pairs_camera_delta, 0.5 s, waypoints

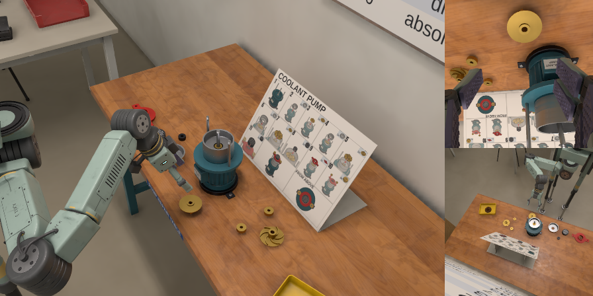R -110 75 1239, 41 53 74, -40 -63 67, 84. Base. Camera 1809, 0 -73 -68

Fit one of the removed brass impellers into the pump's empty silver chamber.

position x=-9 y=+65 z=+57 rotation rx=+10.1 ry=-2.7 rz=-23.9
